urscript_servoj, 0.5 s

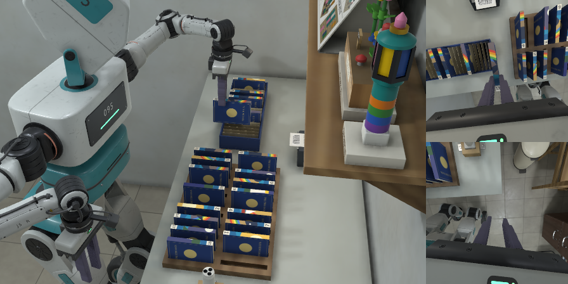R joints 92 93 -78 139 100 -99 47, 270 -350 181, 0 0 -100, 0 -100 0, 32. L joints 113 88 -95 120 101 -105 45, 332 405 218, 0 -1 -100, 20 -98 1, 14. Torso joints 320. Base. Camera 841 -971 1191, -29 73 -62, 93 36 -1
servoj([1.6008, 1.6258, -1.3616, 2.4268, 1.7523, -1.7268, 0.8162]) # right
rq_move(191) # right
servoj([1.9688, 1.5351, -1.6538, 2.0927, 1.7563, -1.8269, 0.7866]) # left
rq_move(227) # left
set_torso([0.320])
set_base([0.000, 0.000, 0.0000])

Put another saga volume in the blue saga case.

servoj([1.6002, 1.6260, -1.3619, 2.4270, 1.7510, -1.7272, 0.8160]) # right
servoj([1.9116, 1.6795, -1.5863, 1.7739, 1.5953, -1.8929, 0.3099]) # left
rq_move(255) # left
